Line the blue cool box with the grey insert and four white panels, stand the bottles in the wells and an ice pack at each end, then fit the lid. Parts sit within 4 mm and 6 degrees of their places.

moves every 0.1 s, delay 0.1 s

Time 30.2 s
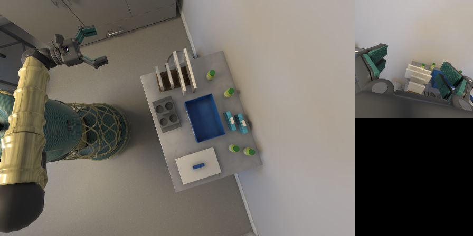C586 R424673335590521537537505407112e401614207

hold
B504500500
B516500500
B530500500
B543500500
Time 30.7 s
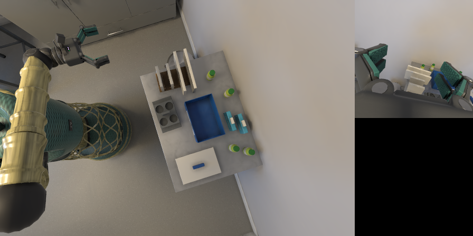C586 R429673336590521537537505407112e407614208

B552500500
B558500500
B558500501
B555500501
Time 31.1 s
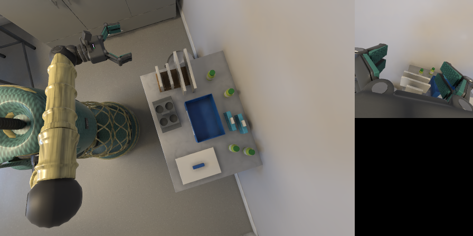C586 R454673339590521537537505407112e431614211

B546500500
B535500500
B520500500
hold
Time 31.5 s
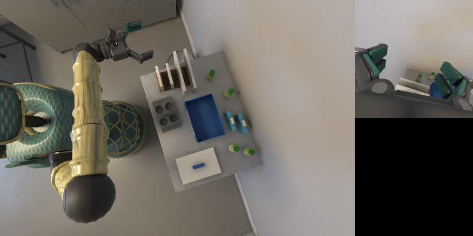C586 R469674341590522537537505407112e446614213

hold
hold
hold
hold
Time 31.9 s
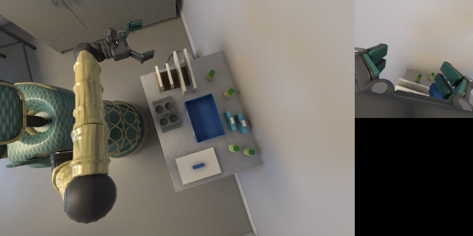C586 R468673341590521537537505407112e446614213

hold
hold
hold
hold
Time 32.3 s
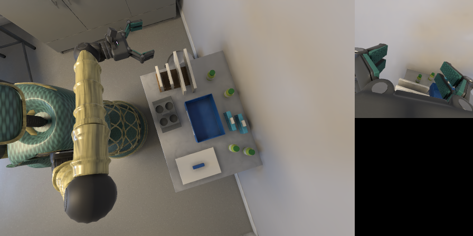C586 R468673341590521537537505407112e446614213

R501509491498500503460
R503519481497500507460
R507530469495500511460
R508539461493500514460
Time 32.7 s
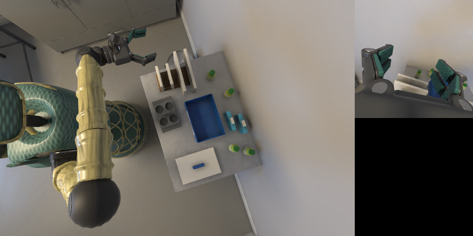C586 R469679335589528537537505407083e448616209

R508544457493500516467
R508546456492501517500
R508546456492501517500
R508546456492501517500
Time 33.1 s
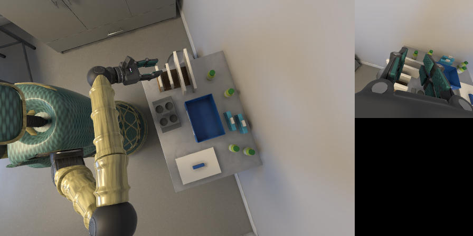C586 R473698317579552532535503407040e457624193

R508546456492501517500
R507546457493501517500
R507548458493501516500
R507549460493501516500
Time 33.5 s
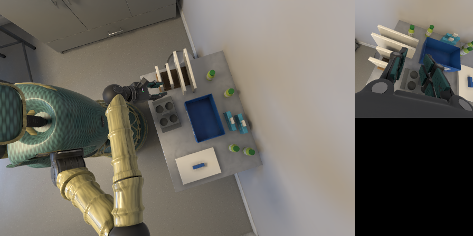C586 R476718298564572525534502406040e464635176

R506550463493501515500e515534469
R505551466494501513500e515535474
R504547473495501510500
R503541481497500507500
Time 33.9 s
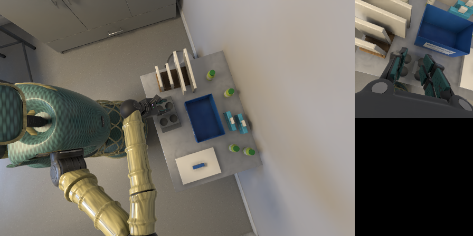C586 R479742281547587517533500406040e471652160

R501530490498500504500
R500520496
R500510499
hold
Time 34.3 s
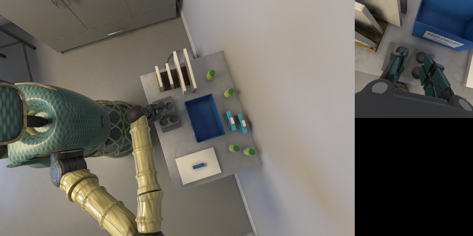C586 R479752278544589515533500406040e474657159

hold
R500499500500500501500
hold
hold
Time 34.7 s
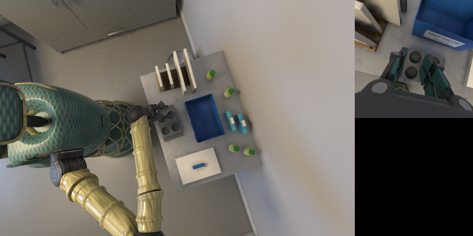C586 R479752278543589515533500406040e474657159

R503501488
R505503476
R507509468
R508516470499499500500e493519468
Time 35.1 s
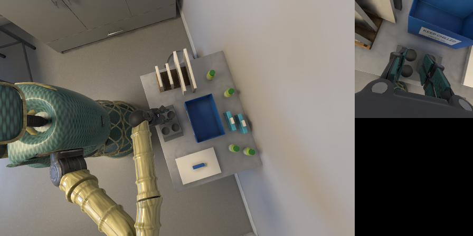C586 R480753271543589515533500406040e472659153

R507523483
R504526495
R502523501
R501517502500500500486
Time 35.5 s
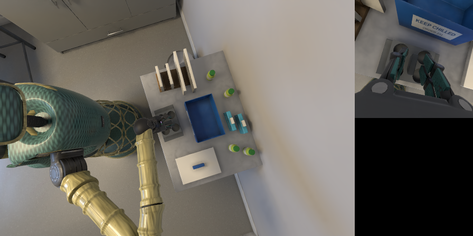C586 R483763265543589515534500406040e472667146

R501509501
R500504500500500499460
R500501500
hold
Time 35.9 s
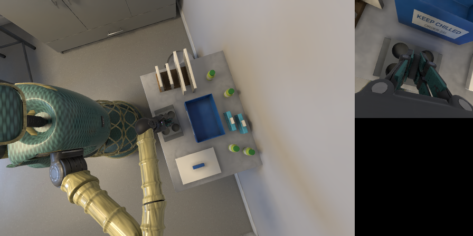C586 R483767265543589515534499406013e474669147

hold
R500498500500500500500
R500488500
R501474501
R506458501e484480491
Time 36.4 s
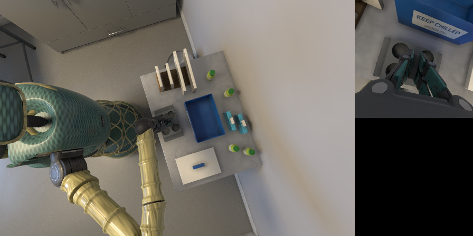C586 R484763265543589515534500406013e471666146

R513447502e480478489
R525446504500501500500e482480491
R538452505e488487496
R551466507500501500500e498495502
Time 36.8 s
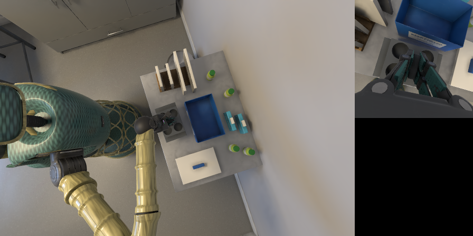C586 R489745266543589515533500406013e465659142

R559481508500502500500e507502508
R562495508
R561503508500501499500
R555506507
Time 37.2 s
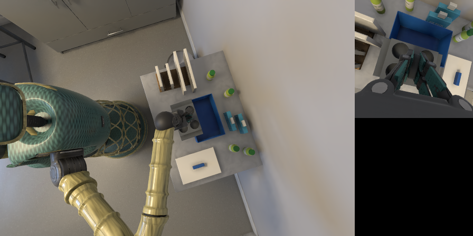C586 R516735269542590514531500405013e469660147

R546506506500501498500
R533506505
R521504503500501499500
R510502502
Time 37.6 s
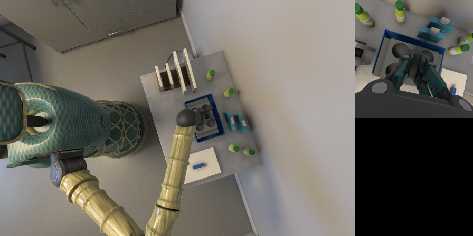C586 R533737271543589513530499405013e473662151

hold
hold
R499500500
R500502500
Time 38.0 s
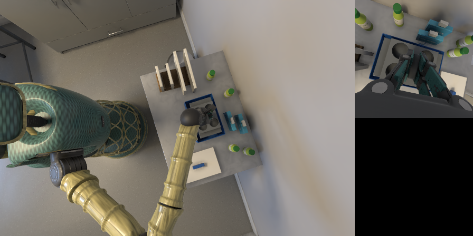C586 R536738272544589513530499405013e473663152

R500513500e504509498
R499526500501500500500
R500537500
R500541500
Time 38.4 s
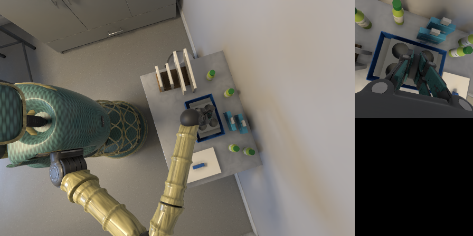C586 R536745271544589513530500405013e476668152

R499540501
R499535501
R499524500
R499515500
